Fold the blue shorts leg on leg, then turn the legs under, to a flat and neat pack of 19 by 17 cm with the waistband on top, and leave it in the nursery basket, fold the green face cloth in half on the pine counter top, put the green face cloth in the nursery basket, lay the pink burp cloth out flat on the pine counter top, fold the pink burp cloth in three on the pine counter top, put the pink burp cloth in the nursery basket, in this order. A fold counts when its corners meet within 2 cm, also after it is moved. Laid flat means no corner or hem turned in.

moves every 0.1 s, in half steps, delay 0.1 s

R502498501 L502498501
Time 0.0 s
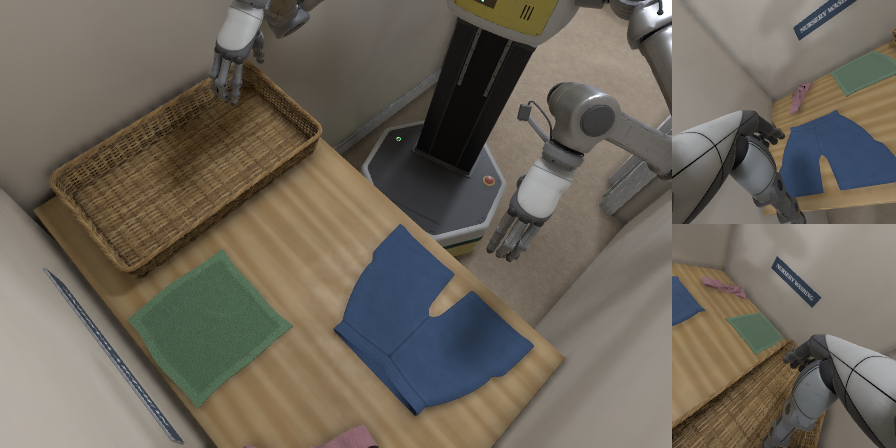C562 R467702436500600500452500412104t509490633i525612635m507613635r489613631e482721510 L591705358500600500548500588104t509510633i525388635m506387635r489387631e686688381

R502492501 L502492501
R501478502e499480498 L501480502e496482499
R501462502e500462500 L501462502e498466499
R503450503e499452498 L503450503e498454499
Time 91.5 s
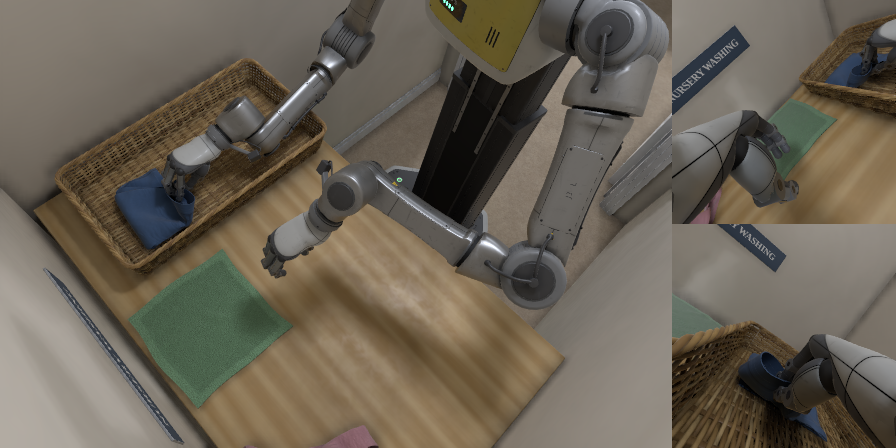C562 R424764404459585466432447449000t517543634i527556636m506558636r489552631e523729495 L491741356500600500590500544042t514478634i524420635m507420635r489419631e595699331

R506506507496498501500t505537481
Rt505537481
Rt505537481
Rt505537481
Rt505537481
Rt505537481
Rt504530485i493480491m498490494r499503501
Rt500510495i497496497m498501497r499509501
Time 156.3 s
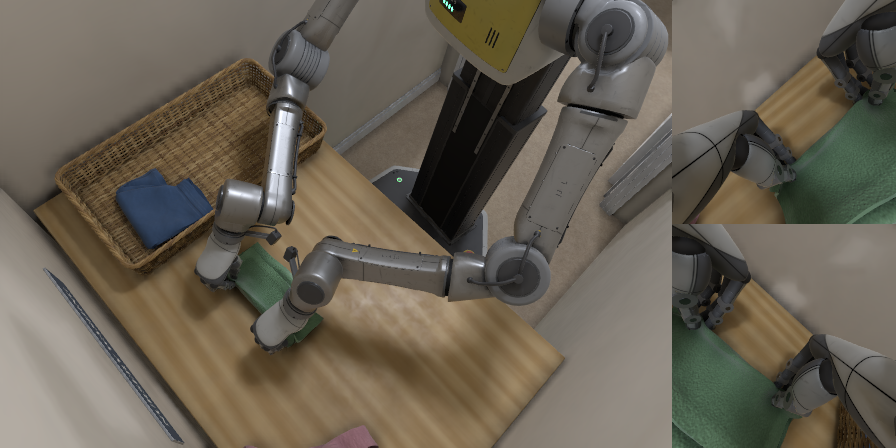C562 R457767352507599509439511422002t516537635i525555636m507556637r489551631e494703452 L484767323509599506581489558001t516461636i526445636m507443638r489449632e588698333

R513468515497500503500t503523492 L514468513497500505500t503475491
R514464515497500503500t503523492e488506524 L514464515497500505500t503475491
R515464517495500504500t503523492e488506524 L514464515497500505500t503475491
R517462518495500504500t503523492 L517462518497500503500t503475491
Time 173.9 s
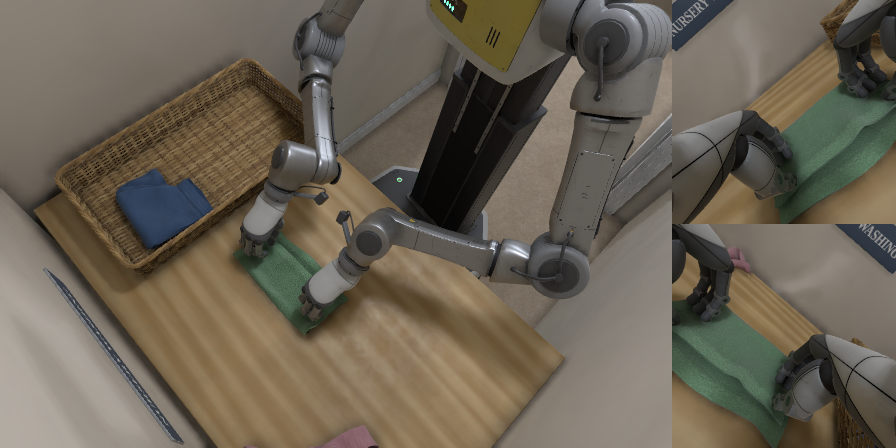C562 R476771375499600498435497424014t516537634i525567635m507567635r489562631e504721483 L506771343498600498579503561022t515468634i525431635m506430635r489430632e614711341

R497484497 L495484497e490490488
R496480495t500498500 L495480497502500499500
R496480495502498499500 L496480499t500499500
R499486498t499496501i500502501m500503501r500508500
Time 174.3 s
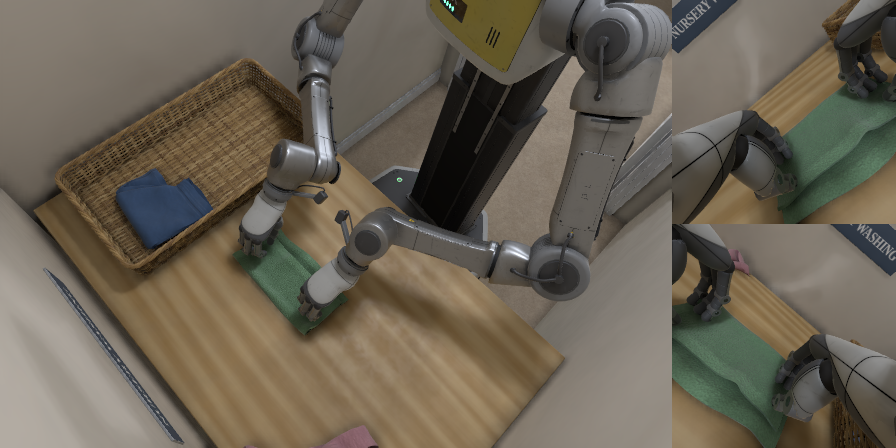C562 R475769374499600498435498424015t516535634i525567635m507567635r489562631e503720482 L505769342498600499579502561023t515470634i525431635m507430635r489430632e613710340

R500492500500500500500
Rt500498500m500502500r500506500
hold
L500496500t500501500i500498500m500499500r500498500
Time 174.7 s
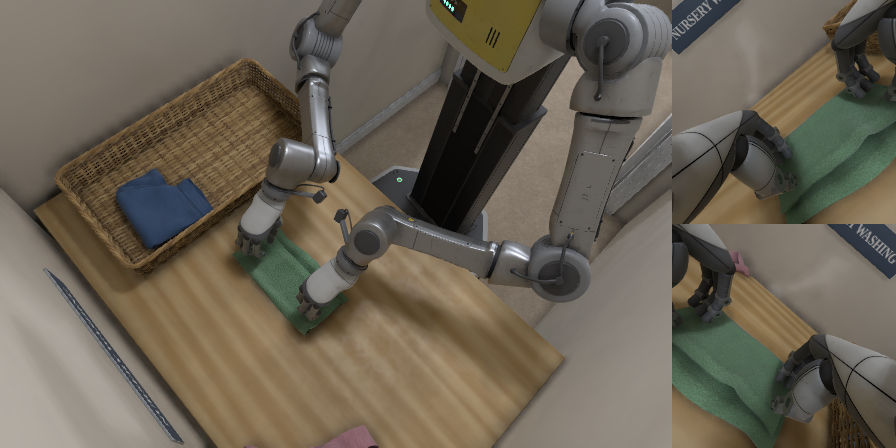C562 R475767373499600499435498424021t515532634i525569636m507569635r489570631e502720482 L505767342498600499579502561022t515468634i525431635m507430635r489430632e613709339

R498496499t499496500i500504500m500504500r500503500 L495494497t499505500i500495500m500495500r500495500
R494492493t499493500i500507500m500507500r500507500 L490492494t499508500i500491500m500492500r500492500
R491488490502498499500t499492500i500508500m500508500r500508500 L488490493501502498500i500493500
R489488489 L485488492
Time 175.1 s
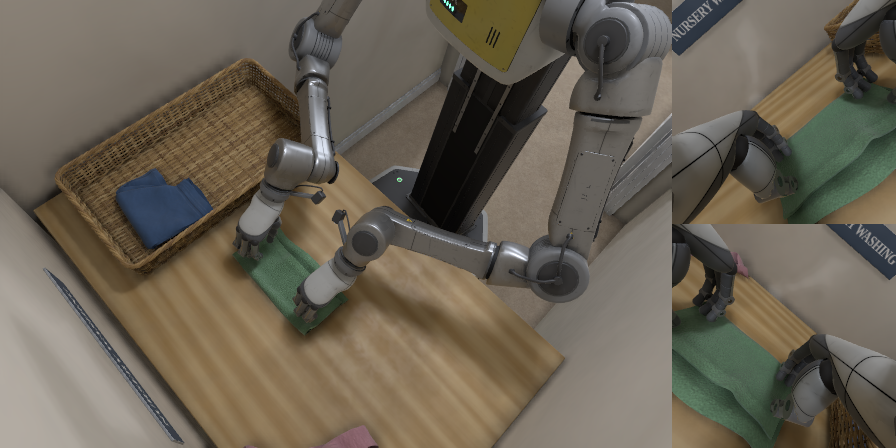C562 R474766372499600499436498424031t515527634i525574636m507575635r489575631e502719481 L504766341499600499579502561034t514474634i525424635m507424635r489424632e612709339

R488490487501500498500 L482490488
R487492485501500498500 L482490488501502498500
R486494485502498499500 L480492489
R485494483504498499500 L480496487501502498500
